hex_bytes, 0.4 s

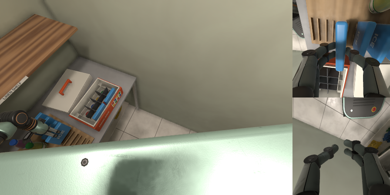R 225 832 93, -2 99 15, -99 0 -10, 12, tips 0 -15 146, 12 14 147, -12 14 147. L -531 734 142, 5 100 -3, -93 6 37, 15, tips 0 15 145, 12 -17 146, -12 -17 146. Base. Camera 1686, 0 90 44, 100 0 0

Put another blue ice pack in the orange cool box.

7FC7FF802800800800E828008008008008008008008008006AE75F69B7D17F9491FF2800800800800800800800800800800800800
